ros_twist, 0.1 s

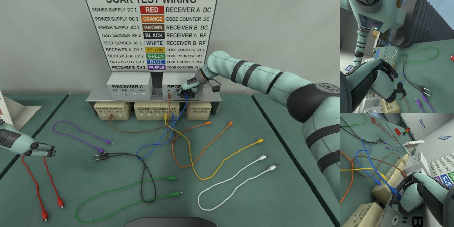R 628 -76 150, 14 -1 -99, 6 100 0, 1, tips 16 29 90, 16 48 92, 6 38 53. L 332 353 201, 32 -13 -94, 35 94 -1, 8, tips 14 -24 90, 15 -55 92, 5 -36 62. Base. Head 0 39. Camera 151 2 553, 68 0 -73, 0 -100 0

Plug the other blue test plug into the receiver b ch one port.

right_twist: {linear: {x: 0.020, y: -0.004, z: 0.000}, angular: {x: -0.01, y: -0.18, z: 0.13}}
right_gripper: {position: 0.000}
right_thumb: {thumb_x: 0.000, thumb_y: 0.000, thumb_z: 0.000}
right_index: {index_x: 0.000, index_y: 0.000, index_z: 0.000}
right_middle: {middle_x: 0.000, middle_y: 0.000, middle_z: 0.000}
left_twist: {linear: {x: 0.000, y: 0.000, z: 0.000}, angular: {x: 0.00, y: 0.00, z: 0.00}}
left_gripper: {position: 0.008}
left_thumb: {thumb_x: 0.000, thumb_y: 0.000, thumb_z: 0.000}
left_index: {index_x: 0.000, index_y: 0.000, index_z: 0.000}
left_middle: {middle_x: 0.000, middle_y: 0.000, middle_z: 0.000}
cmd_vel: {linear: {x: 0.000, y: 0.000}, angular: {z: 0.00}}
head: {pan: 0.00, tilt: 0.00}
